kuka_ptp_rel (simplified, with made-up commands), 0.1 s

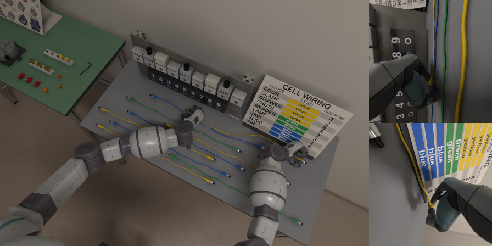R joints 92 41 -73 53 9 -61 27, 960 -623 46, -5 -79 -61, 99 -12 7, 1, tips 23 42 133, 27 72 135, 9 56 78. L joints 82 12 -67 70 -8 -68 17, 959 23 12, 44 65 -61, -86 51 -7, 7, tips 24 -39 133, 27 -77 135, 8 -55 93. Torso joints 441. Base. Camera 365 -266 1279, 37 20 -91, 46 -89 0

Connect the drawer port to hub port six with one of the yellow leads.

R: PTP_REL {A1 0.00, A2 -0.02, A3 0.00, A4 -0.05, A5 0.01, A6 0.03, A7 -0.01}
R: GRIP(0.0)
L: PTP_REL {A1 -0.01, A2 -0.20, A3 -0.03, A4 -0.33, A5 -0.10, A6 0.13, A7 0.08}
L: GRIP(6.8)
